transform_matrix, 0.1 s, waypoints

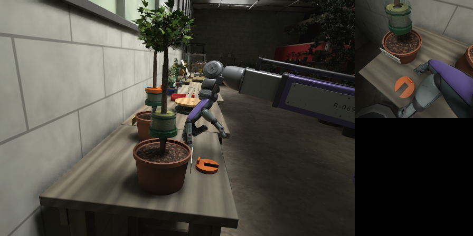R 587 -3 929, -50 28 -82, 85 37 -39, 93, tips 15 -9 122, 23 102 119, 6 104 123, -9 31 78, -18 32 70. Base. Camera 507 596 1180, 27 -92 -29, -95 -30 5
matrix: -0.194 0.846 -0.496 0.587 0.887 0.367 0.280 -0.003 0.419 -0.386 -0.822 0.929; gripper: 0.093; thumb: 0.015 -0.009 0.122; index: 0.023 0.102 0.119; middle: 0.006 0.104 0.123; ring: -0.009 0.031 0.078; little: -0.018 0.032 0.070
base: 0.000 0.000 0.000

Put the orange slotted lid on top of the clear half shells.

matrix: -0.197 0.882 -0.428 0.591 0.820 0.387 0.421 -0.010 0.537 -0.268 -0.800 0.919; thumb: 0.015 -0.010 0.122; index: 0.023 0.103 0.120; middle: 0.006 0.105 0.123; ring: -0.009 0.031 0.077
